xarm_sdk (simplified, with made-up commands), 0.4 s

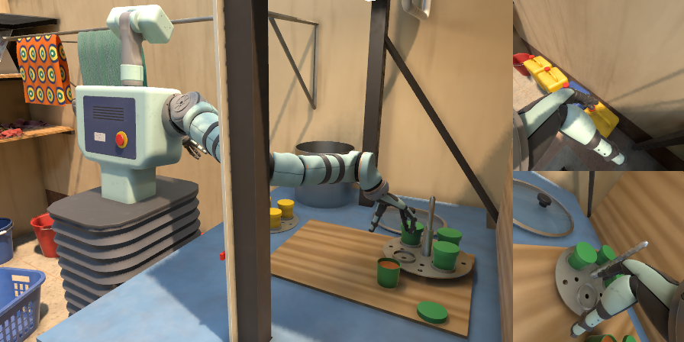R 205 -749 868, 0 1 -100, 51 -86 -1, 81, tips 13 -10 103, 17 86 105, 3 89 105. L 435 80 929, 44 -57 -70, -47 -81 36, 81, tips 13 10 103, 18 -89 104, 3 -90 105. Base. Camera -728 -906 1298, 82 50 -29, 52 -86 -2
right.set_servo_cartesian([205.4, -748.9, 868.1, -179.4, -0.4, 30.8])
right.set_gripper_position(850)
right.move_thumb(12.7, -10.2, 103.3)
right.move_index(17.3, 85.6, 105.3)
right.move_middle(3.3, 89.5, 105.1)
left.set_servo_cartesian([434.8, 80.2, 929.4, 152.6, -38.5, -12.3])
left.set_gripper_position(850)
left.move_thumb(12.7, 10.4, 103.3)
left.move_index(17.8, -89.1, 104.2)
left.move_middle(3.5, -89.6, 105.2)
base.move(0.0, 0.0, 0.0)

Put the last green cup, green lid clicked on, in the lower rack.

right.set_servo_cartesian([129.4, -818.4, 866.2, -179.7, 0.0, 13.7])
right.move_thumb(12.7, -10.3, 103.5)
right.move_index(18.3, 89.0, 104.4)
right.move_middle(3.3, 89.7, 105.1)
left.set_servo_cartesian([434.9, 80.2, 929.4, 152.7, -38.4, -12.3])
left.move_thumb(12.7, 10.3, 103.3)
base.move(0.1, -0.2, 0.0)
